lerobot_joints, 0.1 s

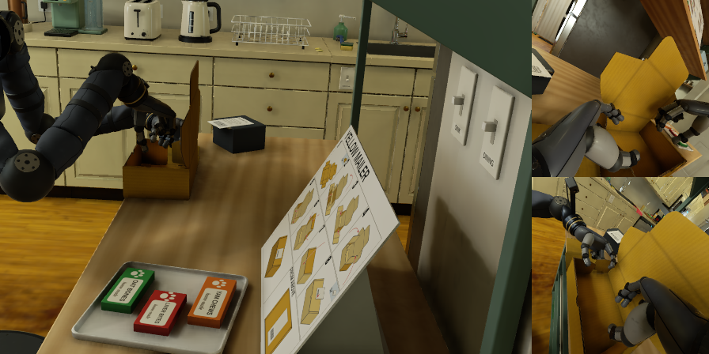R joints 56 21 -54 111 50 -82 21, 497 21 970, 3 4 -100, 66 75 5, 38, tips 15 20 124, 24 74 126, 6 72 125, -10 40 66, -22 39 60. L joints 3 26 3 103 96 -55 11, 506 167 933, -1 -97 -23, -99 4 -11, 58, tips 24 -11 125, 24 -85 125, 10 -84 125, -10 -41 65, -22 -40 59. Torso joints 678. Base. Camera 752 -1356 1425, 1 94 -35, 100 1 5
{"right_j1.pos": 56.3, "right_j2.pos": 21.5, "right_j3.pos": -53.8, "right_j4.pos": 110.9, "right_j5.pos": 50.2, "right_j6.pos": -82.3, "right_j7.pos": 21.3, "right_grip.pos": 39, "right_thumb_x.pos": 15.1, "right_thumb_y.pos": 20.2, "right_thumb_z.pos": 124.4, "right_index_x.pos": 23.5, "right_index_y.pos": 73.5, "right_index_z.pos": 125.7, "right_middle_x.pos": 6.1, "right_middle_y.pos": 72.3, "right_middle_z.pos": 125.3, "right_ring_x.pos": -10.1, "right_ring_y.pos": 40.2, "right_ring_z.pos": 66.1, "right_little_x.pos": -21.7, "right_little_y.pos": 39.2, "right_little_z.pos": 59.6, "left_j1.pos": 2.8, "left_j2.pos": 25.8, "left_j3.pos": 3.3, "left_j4.pos": 102.9, "left_j5.pos": 96.4, "left_j6.pos": -55.0, "left_j7.pos": 11.4, "left_grip.pos": 61, "left_thumb_x.pos": 24.5, "left_thumb_y.pos": -11.1, "left_thumb_z.pos": 124.7, "left_index_x.pos": 23.8, "left_index_y.pos": -84.7, "left_index_z.pos": 125.3, "left_middle_x.pos": 9.7, "left_middle_y.pos": -84.4, "left_middle_z.pos": 124.6, "left_ring_x.pos": -9.6, "left_ring_y.pos": -40.7, "left_ring_z.pos": 64.7, "left_little_x.pos": -21.7, "left_little_y.pos": -39.5, "left_little_z.pos": 58.5, "t1.pos": 677.6, "forward.pos": 0.0, "left.pos": 0.0, "turn_left.pos": 0.0}

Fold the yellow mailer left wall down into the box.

{"right_j1.pos": 57.2, "right_j2.pos": 18.4, "right_j3.pos": -56.0, "right_j4.pos": 107.5, "right_j5.pos": 46.9, "right_j6.pos": -84.8, "right_j7.pos": 25.0, "right_grip.pos": 32, "right_thumb_x.pos": 15.1, "right_thumb_y.pos": 21.2, "right_thumb_z.pos": 124.4, "right_index_x.pos": 23.6, "right_index_y.pos": 69.5, "right_index_z.pos": 125.7, "right_middle_x.pos": 6.1, "right_middle_y.pos": 69.3, "right_middle_z.pos": 125.3, "right_ring_x.pos": -9.1, "right_ring_y.pos": 40.2, "right_ring_z.pos": 66.1, "right_little_x.pos": -20.7, "right_little_y.pos": 39.2, "right_little_z.pos": 59.6, "left_j1.pos": 2.9, "left_j2.pos": 25.4, "left_j3.pos": 2.9, "left_j4.pos": 101.6, "left_j5.pos": 96.4, "left_j6.pos": -55.3, "left_j7.pos": 10.8, "left_grip.pos": 63, "left_thumb_x.pos": 15.2, "left_thumb_y.pos": -8.6, "left_thumb_z.pos": 124.6, "left_index_x.pos": 23.7, "left_index_y.pos": -84.1, "left_index_z.pos": 125.3, "left_middle_x.pos": 6.5, "left_middle_y.pos": -84.3, "left_middle_z.pos": 124.9, "left_ring_x.pos": -9.6, "left_ring_y.pos": -40.7, "left_ring_z.pos": 63.9, "left_little_x.pos": -21.5, "left_little_y.pos": -39.5, "left_little_z.pos": 58.6, "t1.pos": 676.9, "forward.pos": 0.1, "left.pos": 0.0, "turn_left.pos": 0.0}
